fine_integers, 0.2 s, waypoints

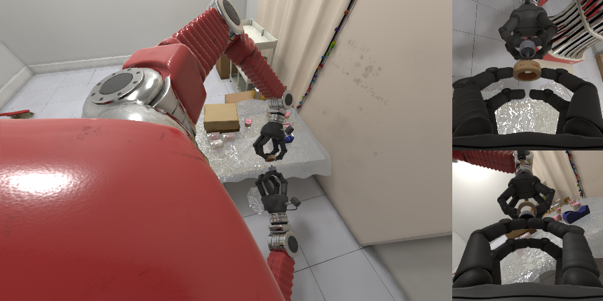R 438 300 174, 20 97 16, 85 -9 -51, 0, tips 18 -9 130, 18 8 130, -18 6 129, -18 -6 129. L 447 353 181, -39 -67 -64, -89 11 44, 36, tips 18 25 131, 18 -27 131, -18 -11 125, -18 11 125. Camera 207 71 696, 15 57 -81, 97 -25 0
43814,30038,17410,-13679,-5977,-10065,16,1843,-857,12982,1842,759,13010,-1842,590,12913,-1842,-586,12911,44744,35301,18131,16600,-15489,2333,3552,1842,2467,13133,1842,-2685,13056,-1842,-1093,12489,-1842,1086,12484

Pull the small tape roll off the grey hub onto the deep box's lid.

43789,30037,17396,-13679,-5977,-10065,0,1842,-74,12444,1842,-601,12159,-1842,-582,12119,-1842,585,12119,44417,38669,18213,17288,-15766,1883,2094,1841,1292,12589,1842,-924,12343,-1842,-1107,12443,-1842,1101,12439
